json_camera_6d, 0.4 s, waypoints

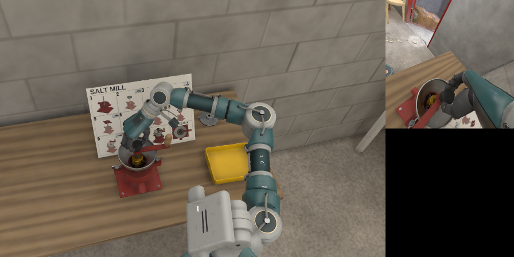R -196 56 1366, -10 58 81, -81 42 -40, 31, tips 16 23 124, 24 69 125, 6 70 126, -10 43 56, -22 42 51. Base. Camera 2153, 10 -59 -80
{"arm": {"position": [-0.196, 0.056, 1.366], "rotation": [0.571, 0.700, -0.429, -0.814, 0.416, -0.405], "gripper": 0.031, "thumb": [0.016, 0.023, 0.124], "index": [0.024, 0.069, 0.125], "middle": [0.006, 0.070, 0.126], "ring": [-0.010, 0.043, 0.056], "little": [-0.022, 0.042, 0.051]}, "base": [0.000, 0.000, 0.000]}

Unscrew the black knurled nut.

{"arm": {"position": [-0.196, 0.055, 1.368], "rotation": [0.989, 0.150, 0.018, -0.109, 0.794, -0.597], "gripper": 0.017, "thumb": [0.014, 0.036, 0.121], "index": [0.022, 0.061, 0.124], "middle": [0.006, 0.062, 0.123], "ring": [-0.010, 0.043, 0.056], "little": [-0.021, 0.042, 0.051]}, "base": [0.000, 0.000, 0.000]}
